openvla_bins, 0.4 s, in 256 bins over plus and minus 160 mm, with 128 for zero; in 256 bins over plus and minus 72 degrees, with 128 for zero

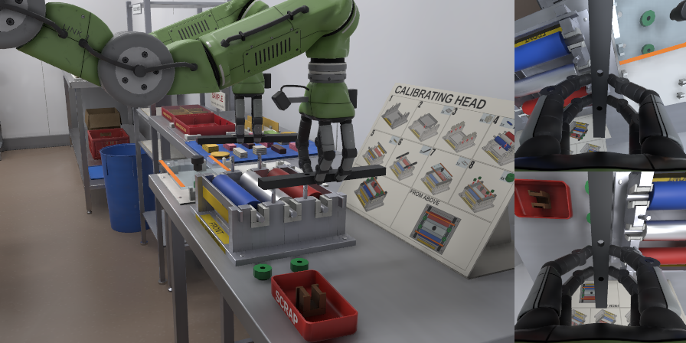R 110 2 862, 1 97 26, -37 -24 90, 17, tips 19 -15 146, 18 18 146, -18 17 146, -18 -16 146. L -19 -78 1148, 0 96 28, -7 -28 96, 17, tips 19 16 145, 18 -18 146, -18 -17 146, -18 16 145. Base. Camera 381, 0 -96 -27

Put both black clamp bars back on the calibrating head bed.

93 124 168 128 128 128 5 128 128 128 128 128 128 128 128 128 128 128 128 126 141 110 128 101 120 5 128 128 128 128 128 128 128 128 128 128 128 128 128 128 128
